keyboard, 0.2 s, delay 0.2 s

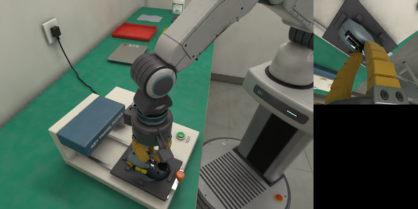R -5 433 288, -1 100 -1, 84 1 54, 13. Camera 533, 1 66 75, 100 -2 0

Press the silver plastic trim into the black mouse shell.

> s1 z25
